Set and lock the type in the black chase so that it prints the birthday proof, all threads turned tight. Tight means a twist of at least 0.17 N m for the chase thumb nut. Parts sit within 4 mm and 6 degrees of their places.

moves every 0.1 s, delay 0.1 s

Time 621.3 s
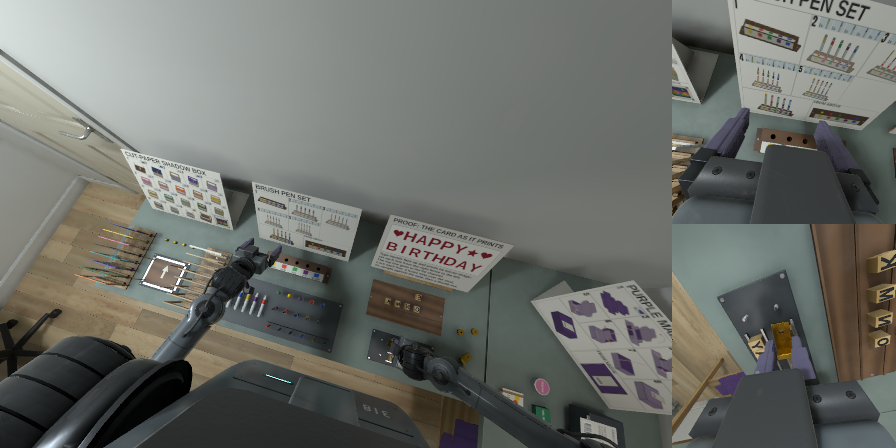C572 R556738207500600501536499593023e616621176 L439697295517574565597500474094e390627182

R489506505500492500500
R496511501
R500508500
hold
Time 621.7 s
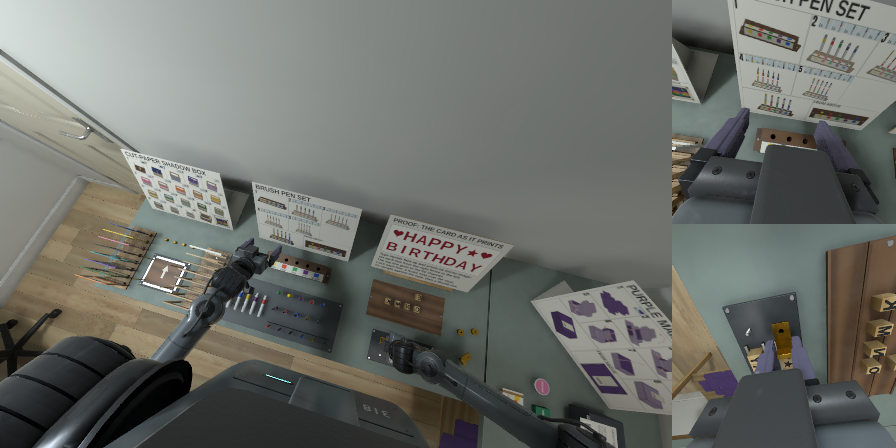C572 R552741209500600500526500597023e612626179 L439697295517574565597500474094e390627182

R500500500500500500500
hold
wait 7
R501501500500500501500
R501503499
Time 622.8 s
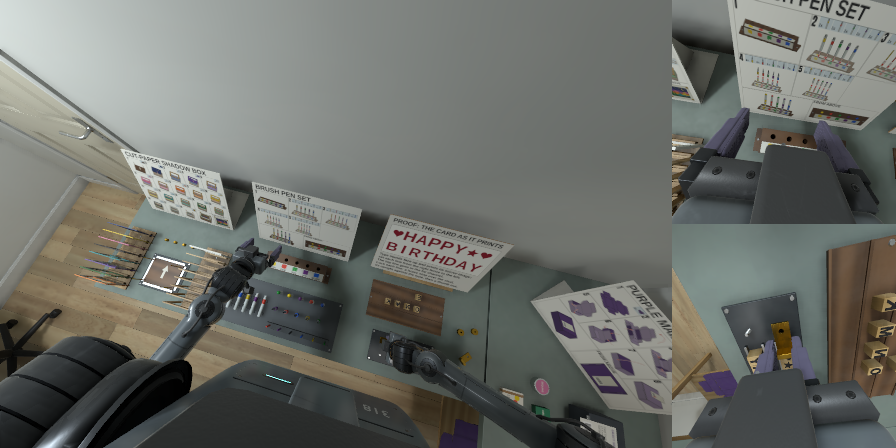C572 R552741209500600500526500597023e612626179 L439697295518574565597500474094e390627182

R501506499502499500500
R499508500505498499500
R500507500504500499500
R500505499501502500500
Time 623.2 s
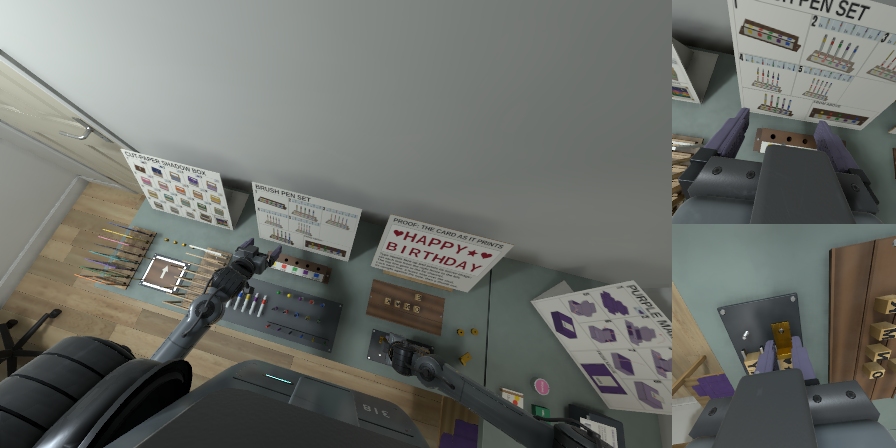C572 R552744209500600504525496597023e611626179 L439697294518574565597500474094e390627182

R500504499499502500500
R500503500497502501500
R500503500497500501500
R501504500497498501500
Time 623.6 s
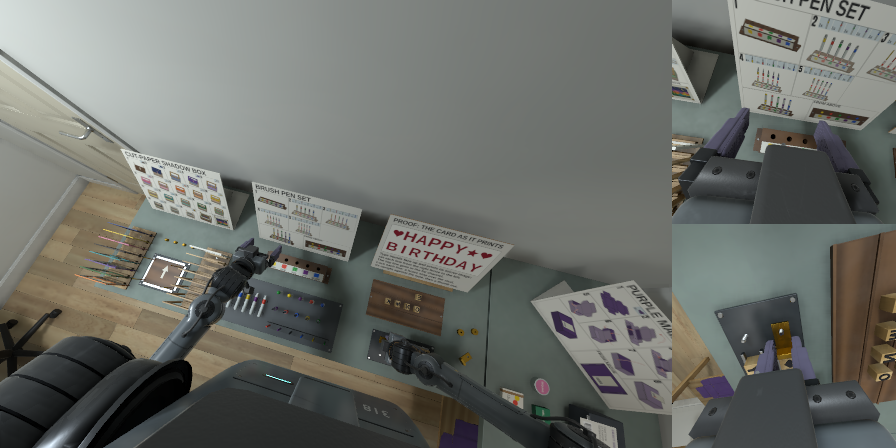C572 R552746209499600502528498596023e610627179 L439697295518574565597500474094e390627182

R500503500
hold
hold
R500501501500500500510
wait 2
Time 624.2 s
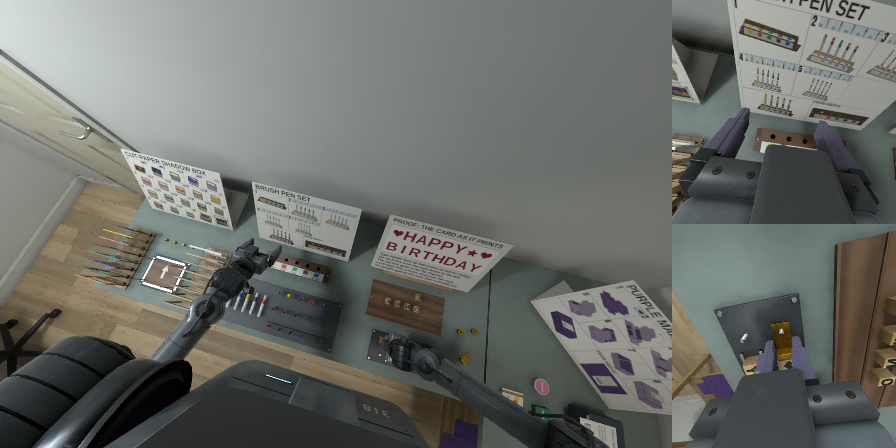C572 R552747208499600500526500597023e610628180 L439697295518574565597500474094e390627182

hold
hold
R500500500
R500494500
